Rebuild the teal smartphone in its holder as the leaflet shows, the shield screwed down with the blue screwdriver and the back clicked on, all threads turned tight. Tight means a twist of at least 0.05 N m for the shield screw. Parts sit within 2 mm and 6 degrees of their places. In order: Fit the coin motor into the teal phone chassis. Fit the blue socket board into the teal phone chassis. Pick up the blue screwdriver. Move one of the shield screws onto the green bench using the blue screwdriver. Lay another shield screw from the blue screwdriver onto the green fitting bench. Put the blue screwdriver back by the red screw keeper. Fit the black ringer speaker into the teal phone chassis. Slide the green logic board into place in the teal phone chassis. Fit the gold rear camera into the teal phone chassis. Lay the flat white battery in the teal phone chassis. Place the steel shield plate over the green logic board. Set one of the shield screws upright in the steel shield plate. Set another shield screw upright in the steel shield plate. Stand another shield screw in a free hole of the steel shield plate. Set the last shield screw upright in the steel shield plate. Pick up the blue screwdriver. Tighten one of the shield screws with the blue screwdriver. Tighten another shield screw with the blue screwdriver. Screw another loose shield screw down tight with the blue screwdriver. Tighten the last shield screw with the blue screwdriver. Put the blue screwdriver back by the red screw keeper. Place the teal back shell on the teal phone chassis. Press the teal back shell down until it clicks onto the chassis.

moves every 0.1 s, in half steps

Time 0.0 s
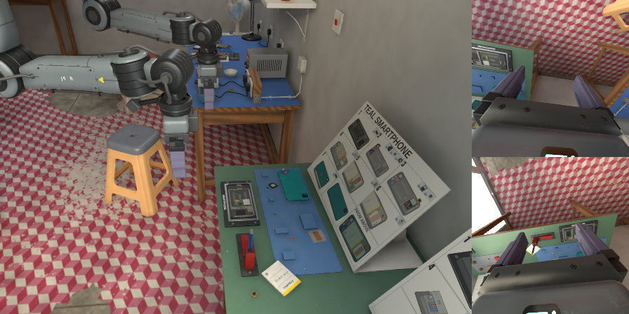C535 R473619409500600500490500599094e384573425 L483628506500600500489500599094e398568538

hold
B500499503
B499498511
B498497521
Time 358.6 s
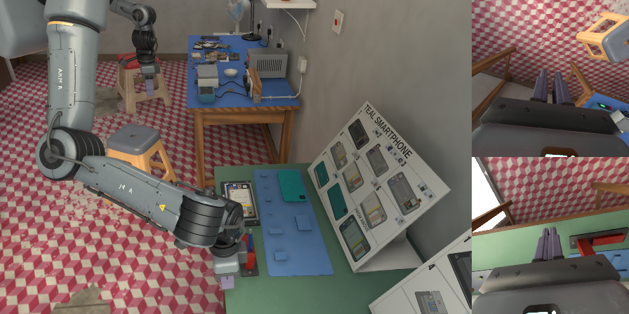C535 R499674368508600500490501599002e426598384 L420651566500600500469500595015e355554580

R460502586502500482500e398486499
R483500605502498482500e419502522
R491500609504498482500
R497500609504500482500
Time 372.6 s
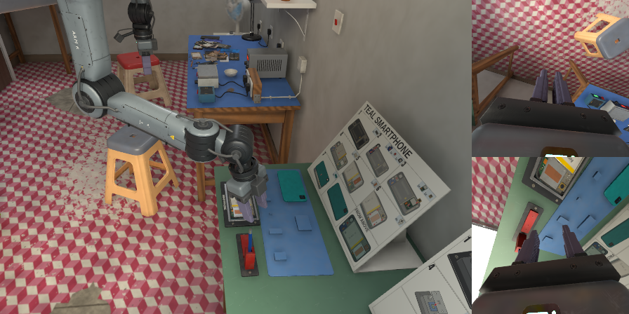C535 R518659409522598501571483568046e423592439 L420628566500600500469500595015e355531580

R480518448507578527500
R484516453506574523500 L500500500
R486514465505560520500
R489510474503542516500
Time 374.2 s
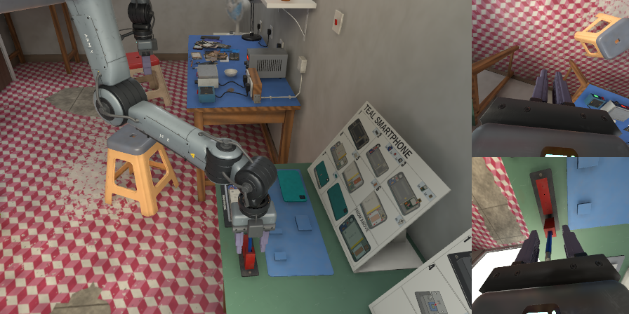C535 R515666386500600500599500510042e438591430 L420628566500600500469500595015e355531580

hold
hold
R500500500500500500470
hold
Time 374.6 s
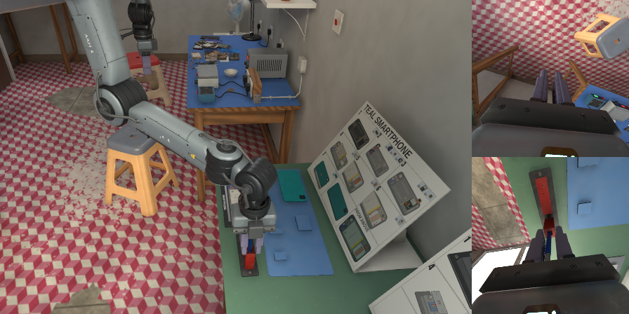C535 R515666386500600500599500510016e438591429 L420628566500600500469500595015e355531580

hold
hold
hold
hold
R500478500
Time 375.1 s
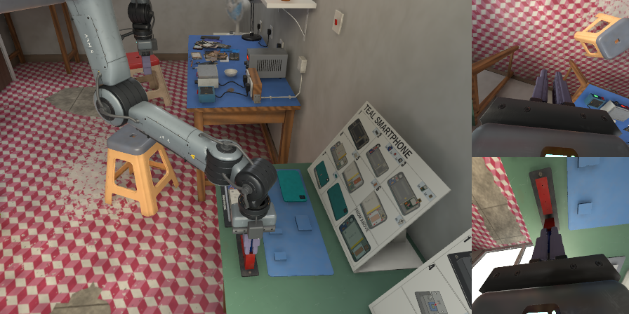C535 R515666386500600500599500510008e438591429 L420628566500600500469500595015e355531580

R500458500
R500448500
R500446500500498500500
R496450508500490500500
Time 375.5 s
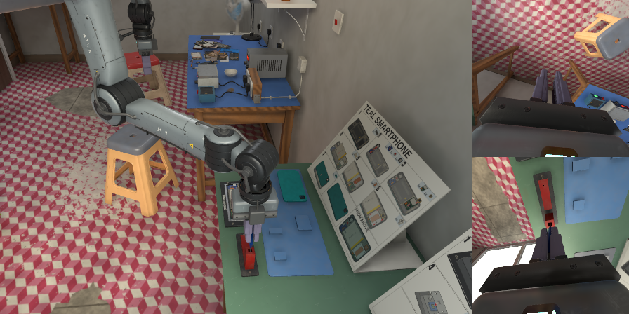C535 R515654386500600500599500512008e436592430 L420628566500600500469500595015e355531580

R495458523500480500500
R490474550501454502500
R485490575501430502500
R482498589500420500500
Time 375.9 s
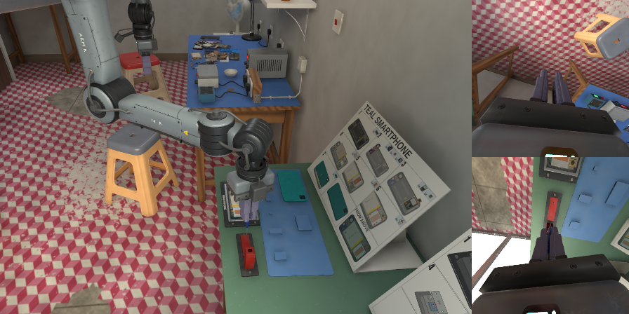C535 R512649399500600500586500550008e431592434 L420628566500600500469500595015e355531580

R482498591500418500500
R482496591502418499500
R484496590502416499500
R484498588500416500500
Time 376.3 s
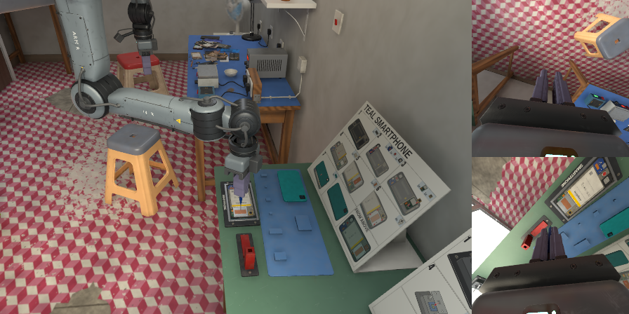C535 R508648419500600500538500592008e422592439 L420628566500600500469500595015e355531580

R484500582501420502500
R485508568503430501500
R490518556502444499500
R493534536500470500500
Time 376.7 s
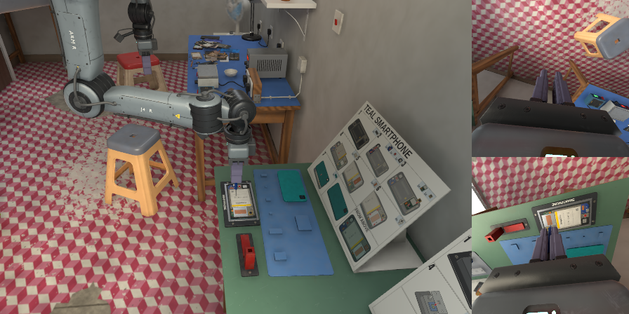C535 R506651433500600500491500600008e417591439 L420628566500600500469500595015e355531580

R495548516
R500546506
R499538503502500499500
R500522500
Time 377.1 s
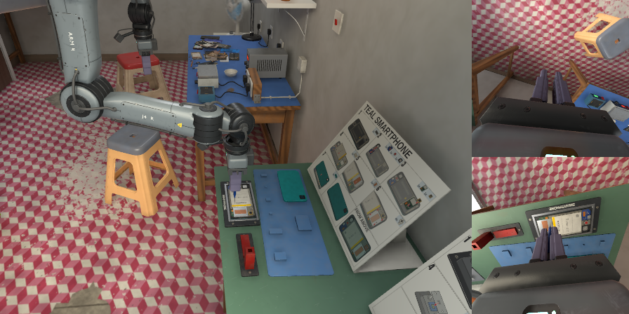C535 R505660435500600500489500599008e418592434 L420628566500600500469500595015e355531580

hold
hold
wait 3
R500498500 L500506500
Re504516505 L500516500e500516500
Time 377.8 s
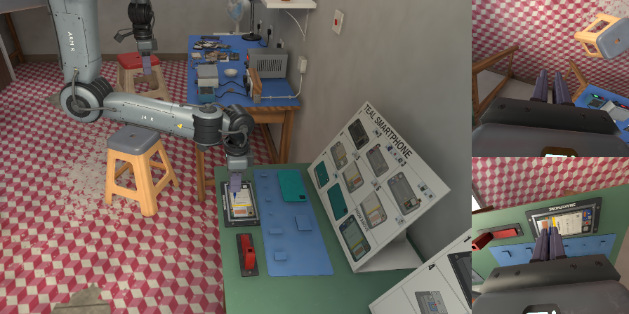C535 R505661435500600500489500599008e417592433 L420629566500600500469500595015e355532580

Re502528512 L500524500e500526500
Re498532520 L500528500e500530500
Re499530522 L501526502e500528500
R501500502e499526515 L500524500e500526500
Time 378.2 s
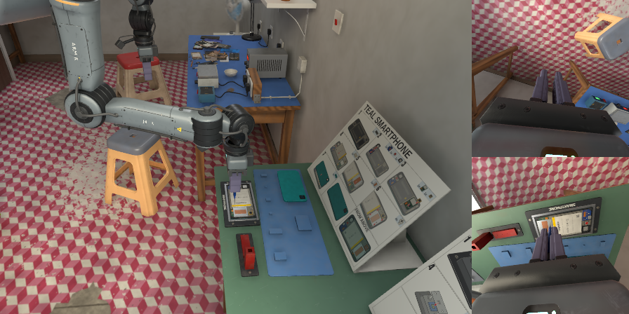C535 R505661435500600500489500599008e418598437 L420635566500600500469500595015e355538580

R500502500e499518509 L499516498e500516500
Re501508504 L500508500
hold
hold
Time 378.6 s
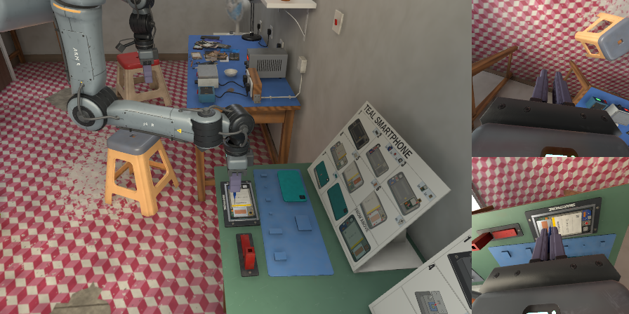C535 R505661435500600500489500599008e418600439 L420637566500600500469500595015e355540580

hold
R500500500500488500500
R500500500500474500500
R502500499500460500500
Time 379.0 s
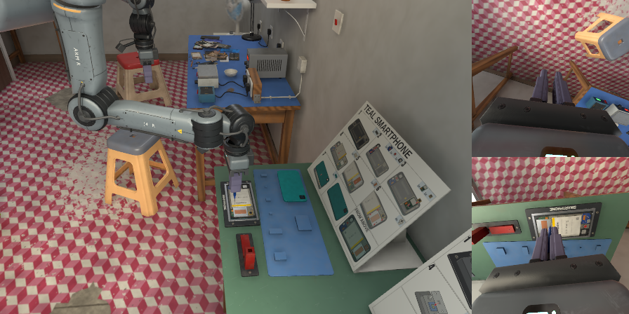C535 R505661435500600500476500597008e418600439 L420637566500600500469500595015e355540580

R501500497500446500500
R500500500500432500500
R500502500500418500500
R500502500500410500500
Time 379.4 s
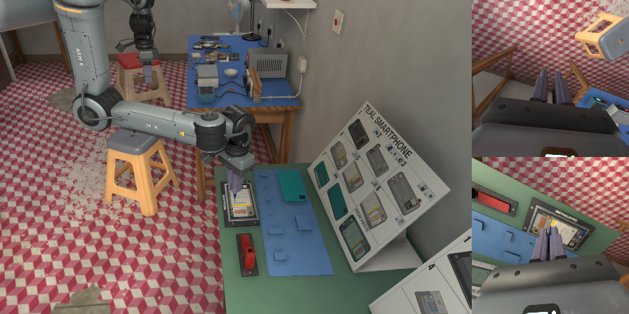C535 R505661435500600500427500569008e420600439 L420637566500600500469500595015e355540580

R500502500500404500500
R502502499500402500500
R502502499500402500500
R500502500500402500500e515502501
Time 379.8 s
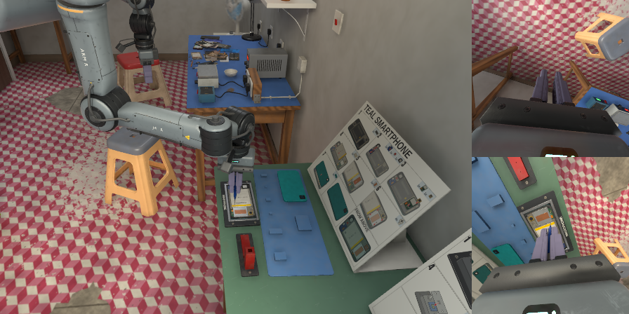C535 R506661435500600500400500500008e425601439 L420637566500600500469500595015e355540580

R500504500500402500500e506502498
R500504500501402502500e501502497
R500502500500402500500
R500502500500402500500e499500492
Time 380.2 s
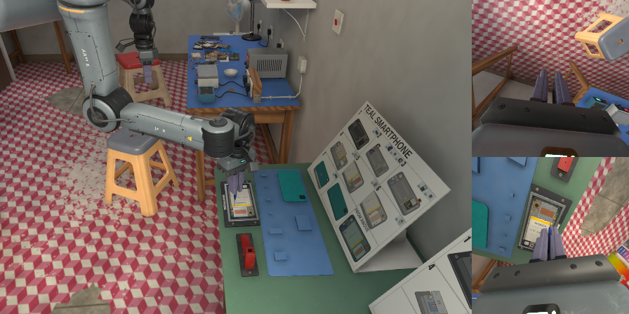C535 R506662435500600500427500431008e426601439 L420637566500600500469500595015e355540580

R501502497500402500500e496500495
R501502502502402499500e497500497
R501500502500400500500e499502496
R500500500500400500500e499502498
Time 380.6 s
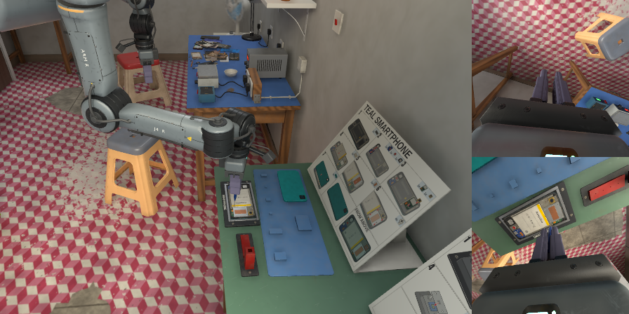C535 R506662435500600500495500400008e426601438 L420637566500600500469500595015e355540580

R500500500500404500500e500502500
R500500500500414500500
R500500500500428500500e506500500
R500500500502448499500
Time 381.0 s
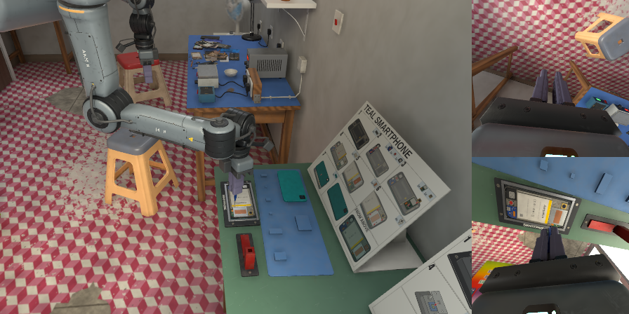C535 R506662434500600500553500415008e427601438 L420637566500600500469500595015e355540580

R499500503502468499500
R501500502500484500500
hold
hold
hold
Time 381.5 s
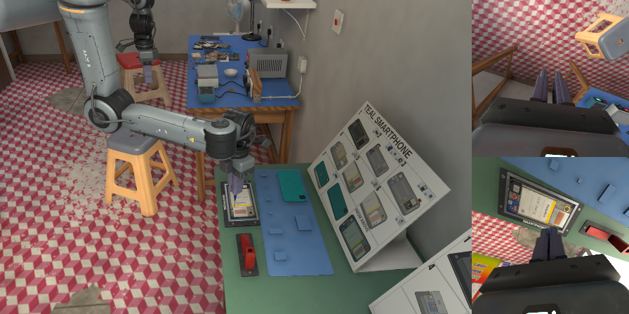C535 R506663435500600500562500421008e428601438 L420637566500600500469500595015e355540580

R499502498
R497504499
R497504499
R500502500
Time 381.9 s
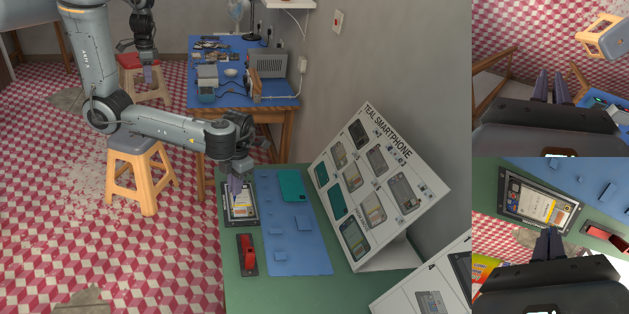C535 R505663435500600500561500421008e427601436 L420637566500600500469500595015e355540580

hold
R500502500
R498504501
R496504499
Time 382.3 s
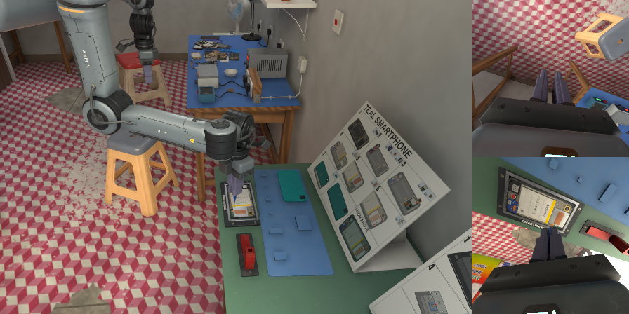C535 R505663435500600500561500421008e427601436 L420637566500600500469500595015e355540580

R496506499500510500500
R496508499500524500500
R496508499500542500500
R494508500500556500500
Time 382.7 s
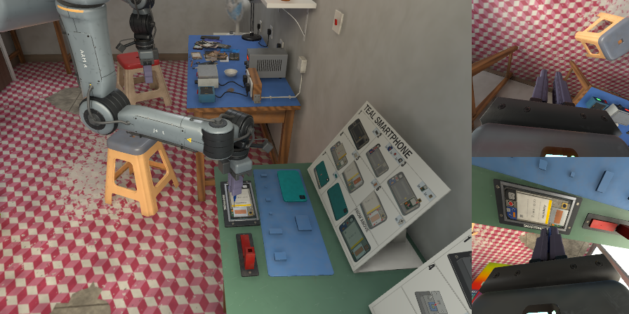C535 R505663435501600500541500409008e425601435 L420637566500600500469500595015e355540580

R496508499501570502500
R496508499501582502500
R496508499499594503500
R496508499501600502500
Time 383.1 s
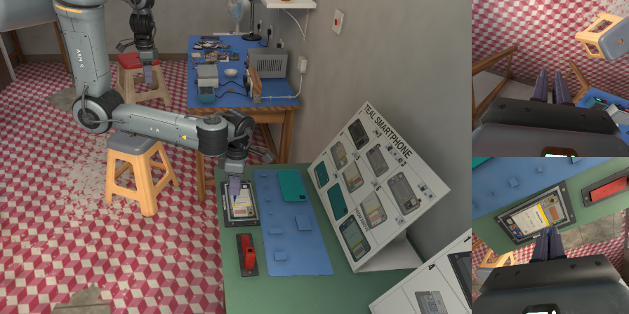C535 R505663435500600500478500402007e421601436 L420637566500600500469500595015e355540580

R496508499500604500500
R494508500500604500500
R494508500501604502500
R496508499501604502500
